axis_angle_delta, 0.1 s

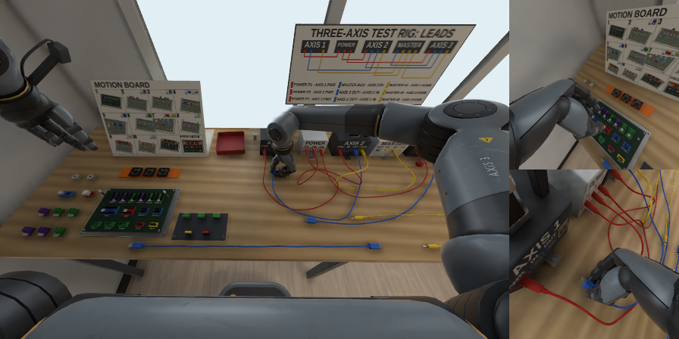R 545 -79 23, 3 47 -88, -9 -88 -47, 8, tips 16 34 124, 25 58 125, 6 58 126, -14 43 56. L 422 401 283, -2 -25 -97, -41 -88 23, 20, tips 16 -28 124, 25 -65 124, 6 -65 124, -13 -41 66. Base. Camera 126 1 558, 62 0 -78, 1 -100 0

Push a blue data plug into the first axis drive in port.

right position: 0.0 0.0 -0.3; rotation: -0.64 -0.77 0.05 0.1; gripper: 0.0; thumb: 0.3 2.0 -0.7; index: -0.1 -1.1 -0.4; middle: 0.0 -0.9 -0.4; ring: 0.0 0.0 0.0
left thumb: 0.0 0.0 0.0; index: 0.0 -0.1 0.0; middle: 0.0 -0.1 0.0; ring: 0.0 0.0 0.0
base: 0.0 0.0 0.0
